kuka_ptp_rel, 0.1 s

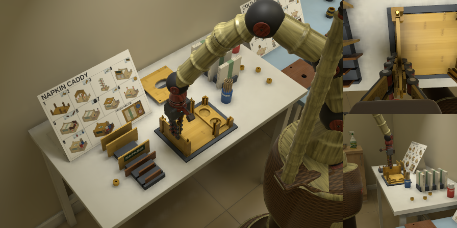R joints -50 21 35 92 -1 32 34, 384 419 90, 1 -1 -100, 29 -96 1, 5. Torso joints 287. Base. Camera -622 863 1447, 61 -25 -75, -38 -92 0

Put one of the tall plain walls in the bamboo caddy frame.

PTP_REL {A1 0.04, A2 0.01, A3 0.00, A4 -0.01, A5 0.01, A6 -0.01, A7 -0.05}
GRIP(25.0)
